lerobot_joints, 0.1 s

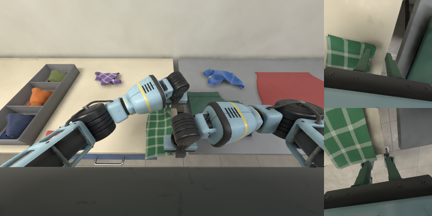R joints 89 26 -94 125 65 -90 100, 309 -61 842, -1 2 -100, 1 -100 -2, 37. L joints 82 -3 -71 68 44 -90 63, 546 -57 839, 21 1 -98, 1 -100 -1, 37. Torso joints 447. Base. Head 0 54. Camera 164 0 1351, 59 0 -81, 0 -100 0
{"right_j1.pos": 88.6, "right_j2.pos": 26.0, "right_j3.pos": -93.9, "right_j4.pos": 125.4, "right_j5.pos": 65.1, "right_j6.pos": -89.8, "right_j7.pos": 99.6, "right_grip.pos": 33, "left_j1.pos": 82.5, "left_j2.pos": -2.9, "left_j3.pos": -71.0, "left_j4.pos": 67.6, "left_j5.pos": 43.9, "left_j6.pos": -90.4, "left_j7.pos": 63.5, "left_grip.pos": 33, "t1.pos": 447.0, "forward.pos": 0.0, "left.pos": 0.0, "turn_left.pos": 0.0, "pan.pos": 0.0, "tilt.pos": 53.9}

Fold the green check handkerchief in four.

{"right_j1.pos": 91.8, "right_j2.pos": 23.7, "right_j3.pos": -92.0, "right_j4.pos": 126.0, "right_j5.pos": 69.9, "right_j6.pos": -94.7, "right_j7.pos": 99.7, "right_grip.pos": 35, "left_j1.pos": 84.1, "left_j2.pos": -1.5, "left_j3.pos": -68.7, "left_j4.pos": 70.9, "left_j5.pos": 46.8, "left_j6.pos": -93.3, "left_j7.pos": 61.3, "left_grip.pos": 35, "t1.pos": 447.1, "forward.pos": 0.0, "left.pos": 0.1, "turn_left.pos": 0.0, "pan.pos": 0.0, "tilt.pos": 53.8}
